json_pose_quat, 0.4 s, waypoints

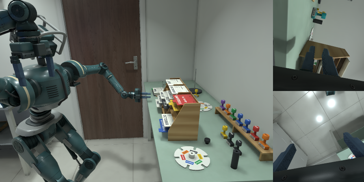R 356 -323 447, 0 0 -100, 0 100 0, 110. L 498 573 58, 95 31 -4, 4 2 100, 18. Base. Camera 878 -765 594, -33 88 -33, 94 33 -4
{"right": {"position": [0.356, -0.323, 0.447], "rotation": [0.000, 0.000, -1.000, 0.000], "gripper": 0.110}, "left": {"position": [0.498, 0.573, 0.058], "rotation": [0.407, 0.422, 0.587, 0.559], "gripper": 0.018}, "base": [0.000, 0.000, 0.000]}

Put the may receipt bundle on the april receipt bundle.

{"left": {"position": [0.539, 0.425, 0.062], "rotation": [0.427, 0.415, 0.567, 0.570]}}
